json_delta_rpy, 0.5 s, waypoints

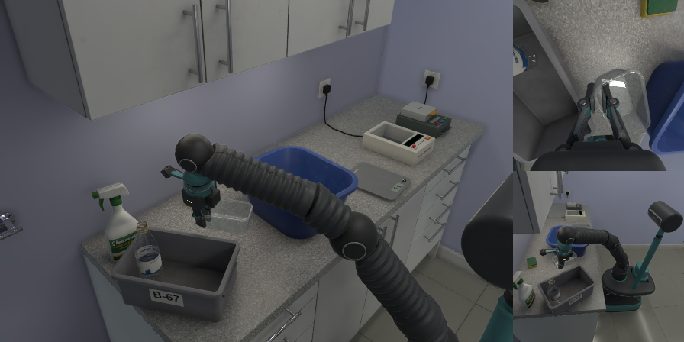R 574 315 124, 21 -18 -96, 25 -94 23, 9. Camera -82 766 760, 61 -59 -53, -70 -72 0

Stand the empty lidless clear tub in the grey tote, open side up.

{"arm": {"position": {"x": -34.4, "y": 62.3, "z": 42.2}, "rotation": {"roll": -0.3, "pitch": -7.1, "yaw": 5.6}, "grip": 0.00}}
